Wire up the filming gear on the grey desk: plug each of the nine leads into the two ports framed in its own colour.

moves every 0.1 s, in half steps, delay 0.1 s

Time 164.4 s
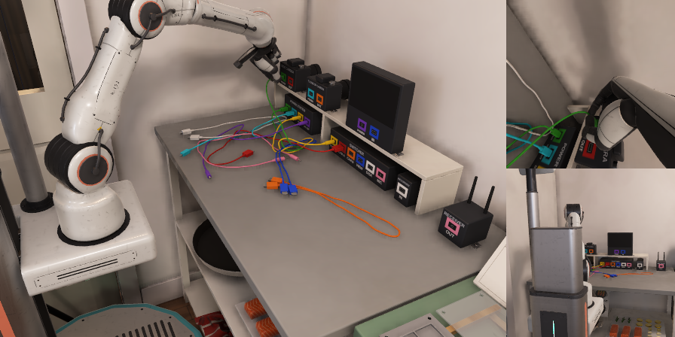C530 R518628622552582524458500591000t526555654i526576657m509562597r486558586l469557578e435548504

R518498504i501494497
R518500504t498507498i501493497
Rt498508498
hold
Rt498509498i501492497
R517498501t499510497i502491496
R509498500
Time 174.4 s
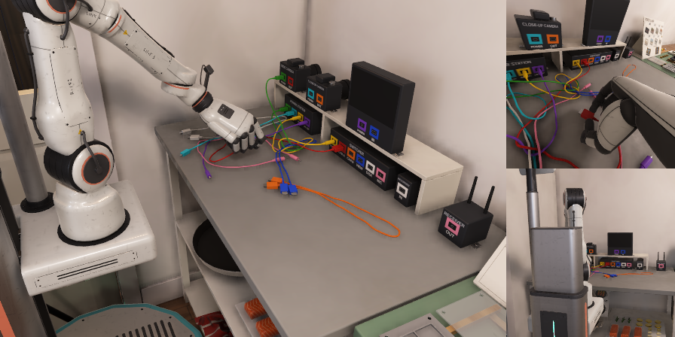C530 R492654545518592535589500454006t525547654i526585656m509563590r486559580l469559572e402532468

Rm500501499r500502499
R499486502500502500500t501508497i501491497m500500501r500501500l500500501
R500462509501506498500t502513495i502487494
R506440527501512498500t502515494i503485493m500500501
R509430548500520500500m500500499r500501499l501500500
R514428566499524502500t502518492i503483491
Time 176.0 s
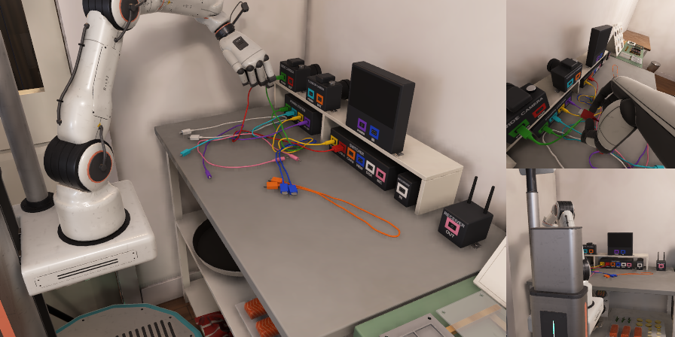C530 R508621592529593524556504417004t524548654i526584656m509563590r486561580l469559573e421546509

R545520556504508500500
R540524538503504497500
R530524520
R519518511
R509506504
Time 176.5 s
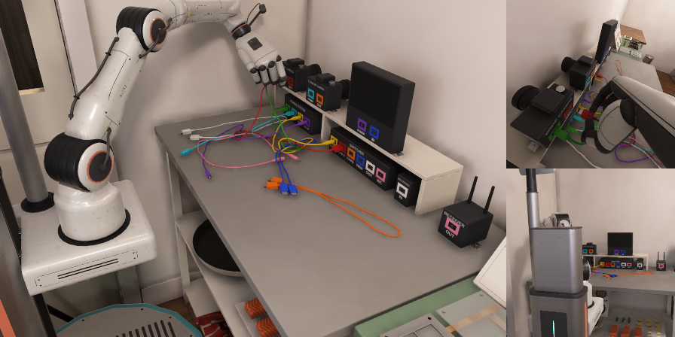C530 R519627605531592523549505413004t524548654i526584656m509563590r486561580l469559573e431562525

Rt505527486i505475484m500501499r499501499l500501499
R499496497t504523489i504478487m500501497r499501497l500501498
R499498497502500501500t504518492i503482490m500501496l500501497
Rt503514494i501486492m500501497r500501497
Rt503512495i500486493m500501500r500501500l501500500
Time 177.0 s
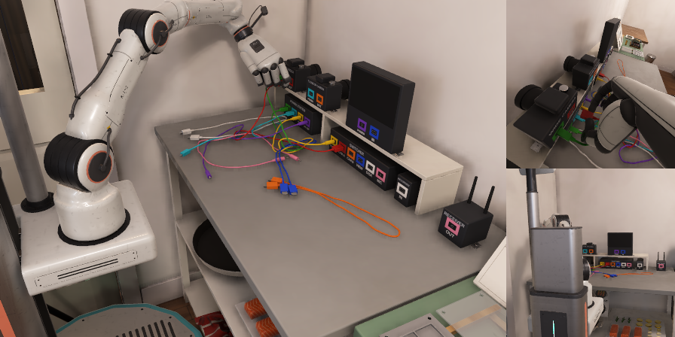C530 R520628606531592524549506413005t524548654i528584657m509565587r485562578l468560571e431562526

Ri502487493m500500502r500500501l501499501
hold
R498496495
hold
hold
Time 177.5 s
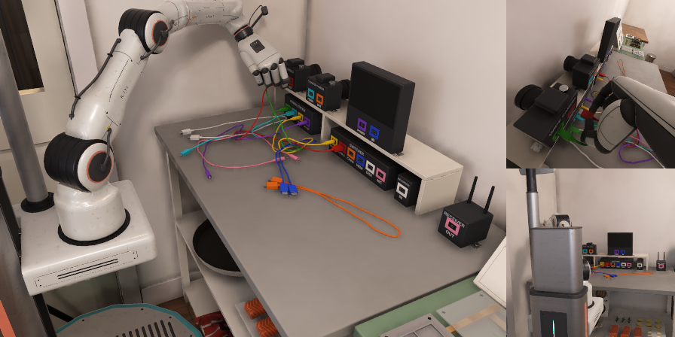C530 R520628606531592524549506413005t525548654i525584656m509565588r486562578l469560571e431562526

R499498497
Rm500499501r500500501l501500501
hold
R504498506498500499500
R508498517494500499500
R510500518
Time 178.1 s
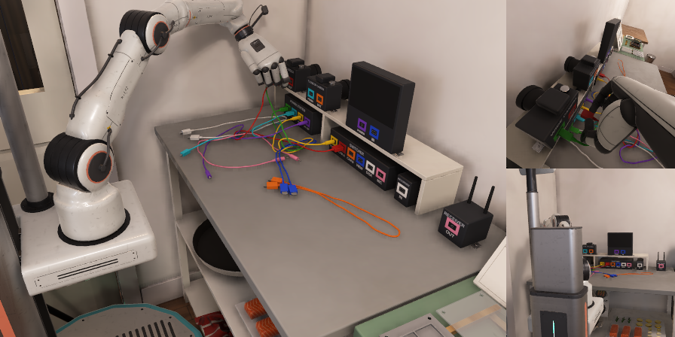C530 R521628607531592523549505413005t525548654i525584656m509564589r486562579l469560572e432563526

R513500510t503516493i503484492
R513496501500500500500t503517492i503484491
R509496500t503513494i503487493
R506496501
R507498499
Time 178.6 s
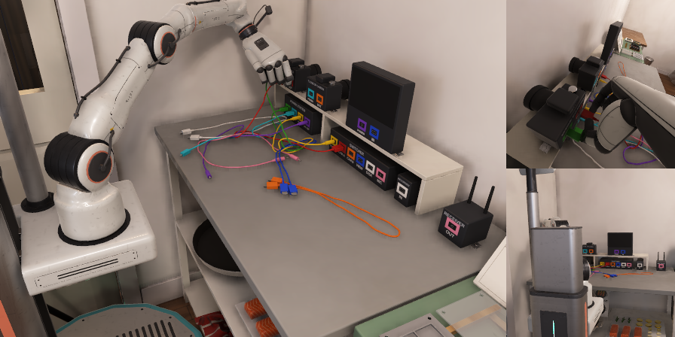C530 R523628610530593521549503413005t525548654i526584656m509564589r486562579l469560572e435571531

Rt503516493i503484491
Rt503519492i503481490
Rt504522490i503479488
R503498499t505525487i504476485
Rt505527486i503473483
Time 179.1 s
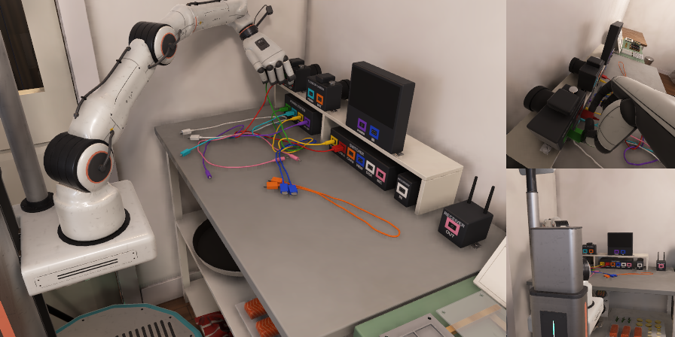C530 R524628609531593521549503413004t525549654i531585657m509564589r486562579l469560572e435571531

Rt506527485i501471480
Ri505471481
hold
hold
hold
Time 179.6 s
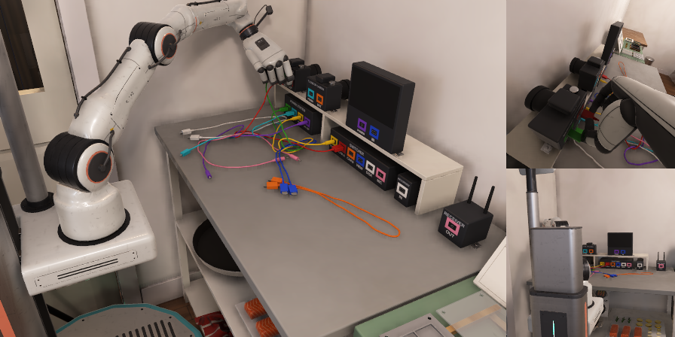C530 R524628610531593521549503413004t525548654i525585656m509564589r486562579l469560572e435572532

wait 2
R505498498504500500500
R507498499506500501500
R512498499508500501500
R513500499508500501500
R515498500
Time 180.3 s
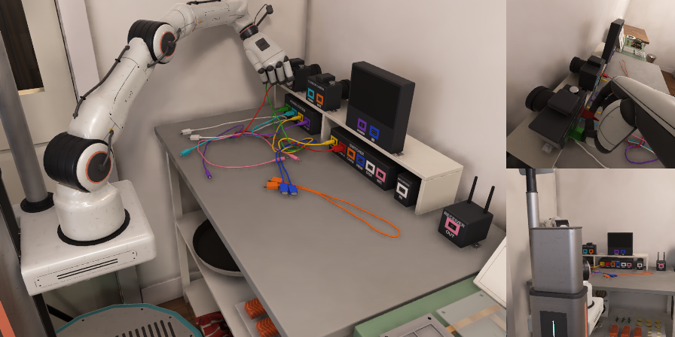C530 R524628610530592524549507413005t525548654i525585656m509564589r486562579l469560572e435570530

R516498503t504529484i506472482
hold
hold
R509500500
hold
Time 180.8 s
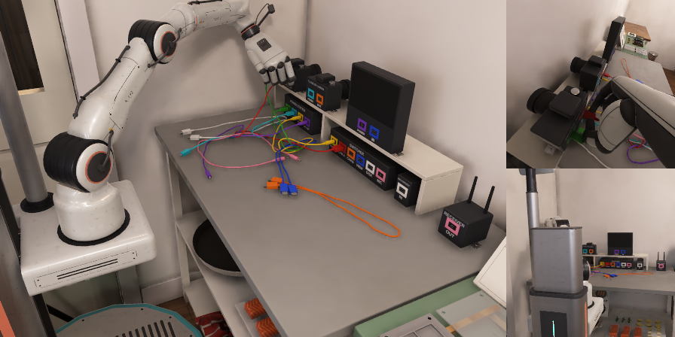C530 R525628611531592526549508413004t523548654i526585657m509564589r486562579l469560572e435570530

hold
hold
hold
hold
hold
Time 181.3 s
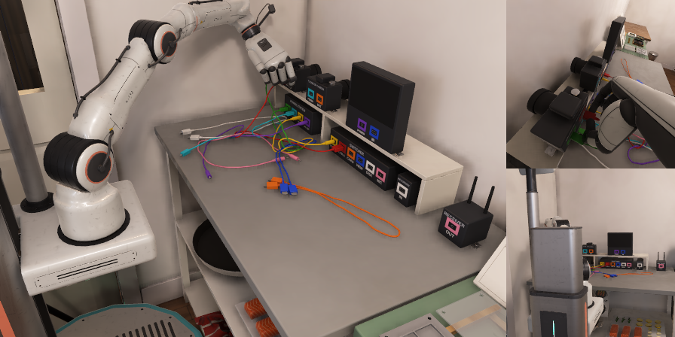C530 R526628611531592526549508413004t522549654i526585657m509564589r486562579l469560572e436570530

hold
R503498499
R501498498
hold
hold
hold
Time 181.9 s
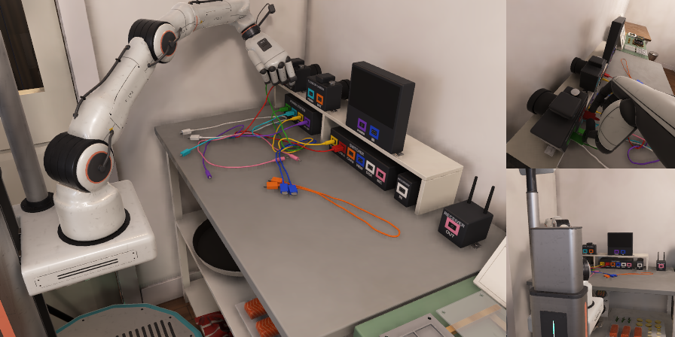C530 R526628610531592526549508413004t522549654i526585657m509564589r486562579l469560572e435569530

Rt507527486i505473483
Rt507523489i504476486m500501499r499500499
Rt507519491i504480488m500501498r499501498l500501499
Rt506514493i502484491m500501497r499501497l500501498
R501496498t505510496i499488493m500501497r500501497
R496496498t504505499i496492496r500501498l500501499
R490498493t504503499i499495497m500500501r500501500l500500501
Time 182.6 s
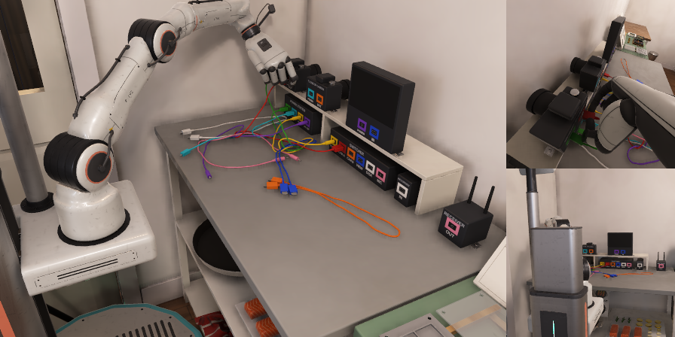C530 R526628610531592526549508413005t523548653i527585657m509565586r485562577l468561570e435569529

R488496492t503502499i500496498m500499502r500500501
Ri500497499m500498504r500499502l501498503
R494496495t499502499i500498499m500498505r500498503l502498503
Rm500499505r500498504l502498504
Rt498501500m500499505r500498504l502498504
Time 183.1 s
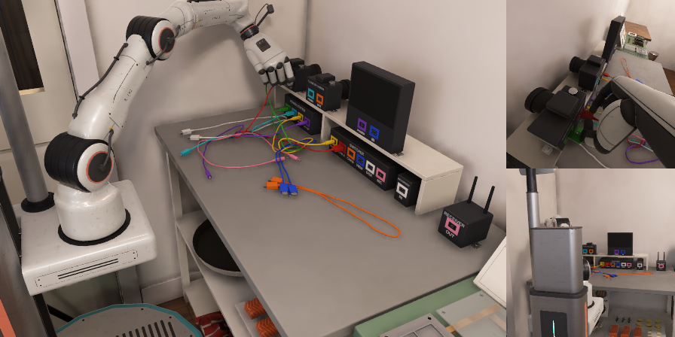C530 R524628610530592526549508413006t527547654i525585657m509564589r486561579l468559572e434567528

Rt499501500i500499499l501499502
Ri500499500m500500499r500500499l500500499
Rt501500499i500501500m500501497
Rt501499500i500501500r500501497
Rt501498500i500502500l500501499
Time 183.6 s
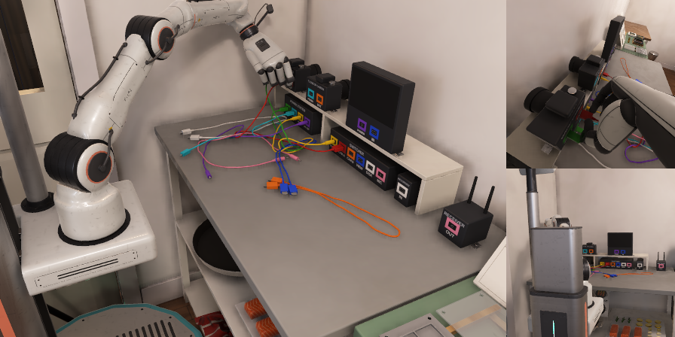C530 R524628610530592526549509413006t526546655i525585657m509563592r486560582l469558574e434567528

Rt500497500i499503500
hold
Rt499499500i500502500m500498506r500497504l501498505
Rt499500500m500500508r500497509l501499505
R497498497t498500500m500500509l502496506
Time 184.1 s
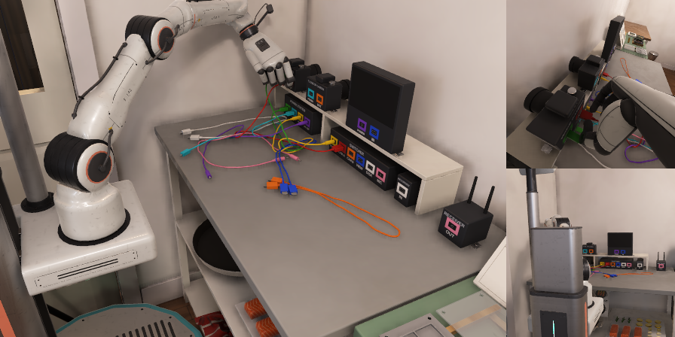C530 R524628610530592526549508413011t526543654i525589657m509563592r486560581l468558574e434567528

R495498496m500500508l502497505
R490500493502504501500m500499507r500500503l501498504
R484502491504510502500r500500503
R485504493504512502500r500500503l500500502
R491506496503510503500r500500503l500500502
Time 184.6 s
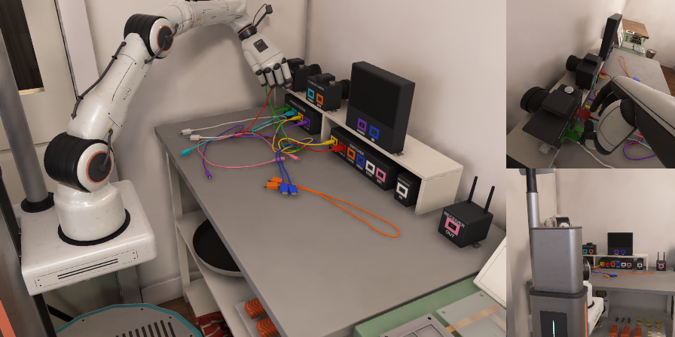C530 R522628609531592526546510412011t524543654i525590657m509562604r486557591l470555582e433566528

R495504496l500501502
hold
hold
R499498497
Rt500503500i500497499
Rt500505500i500494499
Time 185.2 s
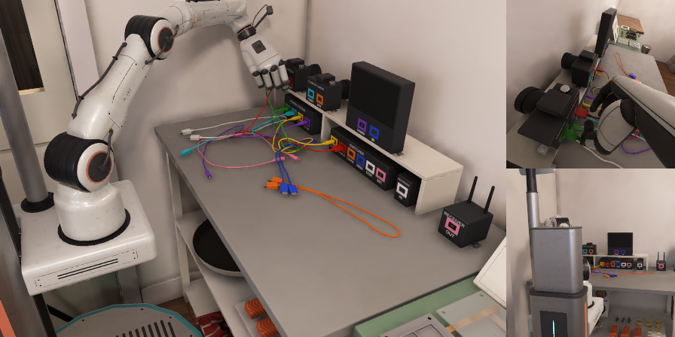C530 R521630608530592526542512410011t524543654i525590657m509562605r486557594l469555584e434567528

R497498497i500495500
Rt500503500i501495500
R499498497t500502500i501495500
R501496498t500502500i501495500
R500494500t500503500i500495500
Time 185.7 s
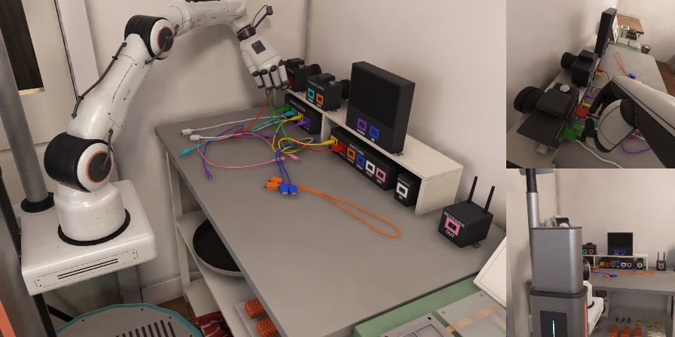C530 R521630608530592526542512410002t524549654i526583657m509562605r486557594l469555584e434567528

R500494500t500504500i500495500
R502494501t500504500i501494500
R506494501t500499500i501494499
R510496502t501510495i502488493m500500498r500500498l501500499
R514496504t503522488i505478485m500500495r500500496l501501496
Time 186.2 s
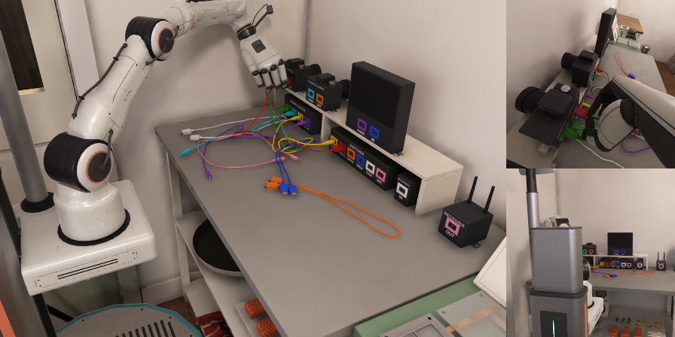C530 R521629609530592526541512410000t524551655i526579659m509562605r486557594l469555584e434568529

R515496505t505532481i507470477r500500496
R518496504i506473481m500500495r500500496l501501496
R516498503t505526484m500500496r500500496l501501497
Rt505526484m500500496r500500496l501501497
Rm500500496r500501496l500501497
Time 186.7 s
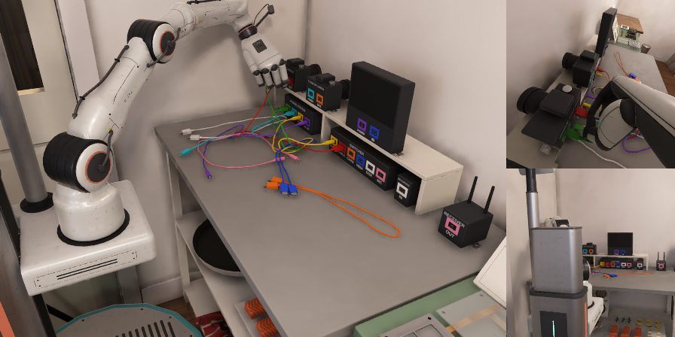C530 R521629609530592526541512410000t524556653i527576655m510562598r486557588l470557579e435570530

Ri506473482m500500496r500501496l500500497
Rt505527484m500500496r500501496l500501497
Rm500500496r499501496l500501497
R509498500
R503498497t505527483i506472481m500501497r499502498l500501498
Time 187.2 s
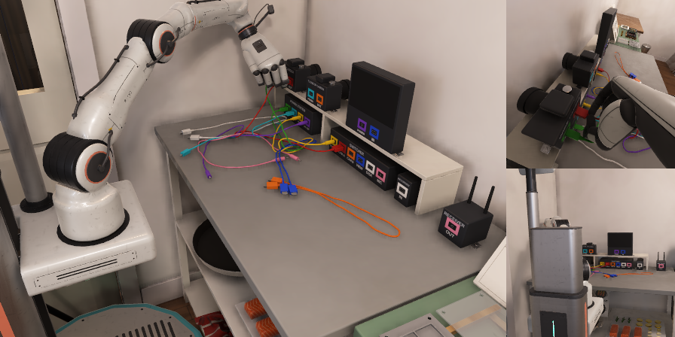C530 R522629609530592526541512410000t524557653i526576656m510562592r486558582l470558574e435570530

R499498497
R495498496
Ri506471480m499501500r500502499
Rt505527483i506473481
Rm500501500
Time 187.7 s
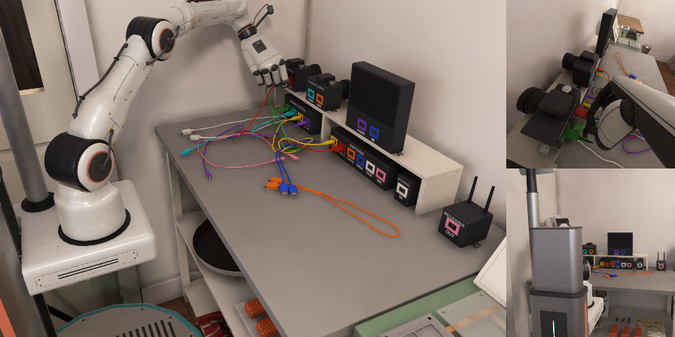C530 R521629609530592526542512410000t524556654i527575656m509563589r486560580l469559572e434568529

Rt505529481i506471479
Rt505528482i507472480
Rt503520488i504481486m500500503r500499502l501499502
Rt501502497i501499496m500499506r500497509l501499505
Rt500489501i498512499m500496512r500497507l502496509
Rt500487502i498515500m499498512r500498510l501497509
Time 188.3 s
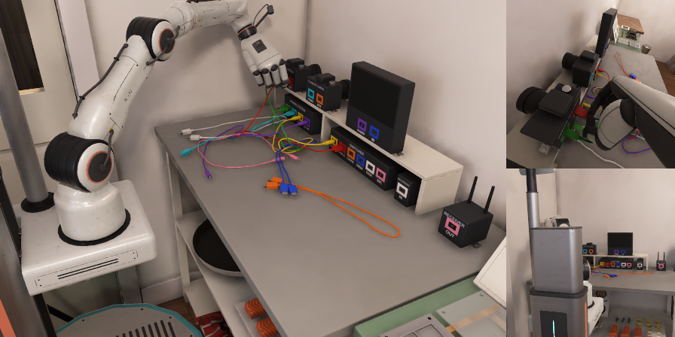C530 R521629609530592526542512410000t525556653i527576656m509563593r486559585l470558576e434568529

Rt499486502i497515502r500499507
Rt500495500i499506501m499502505r500499504
Ri500500501m500501503r500500502l500500502
R499496497i500498500m500500502r500500501
R494482495500498500500t500501500
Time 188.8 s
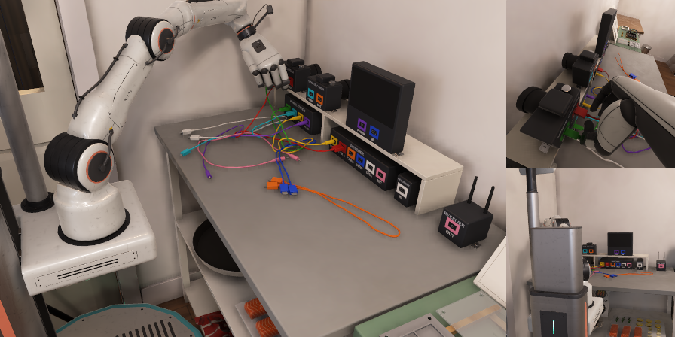C530 R521629609530592526542512410011t524543655i525591657m509562605r486557593l470555584e434568529

R485468489499494502500
R473456481499488506500
R466456478497482512500
R470464480494470517500
R479476484495460522500
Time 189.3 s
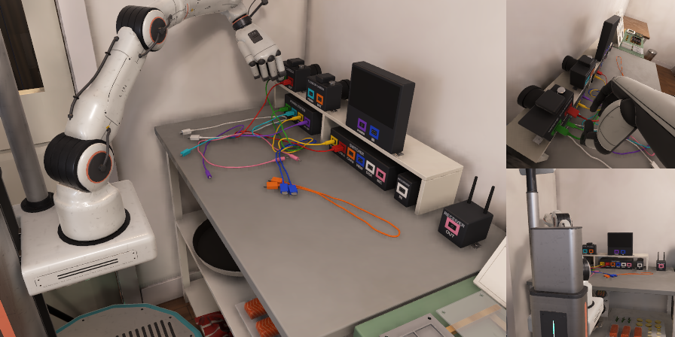C530 R515620606522594527551513415010t524544655i525590657m509562605r486557594l470555585e431560524

R487486485496454524500
R489488486496452524500
R489490486497452521500
R488492488500450520500
R489496486500452520500
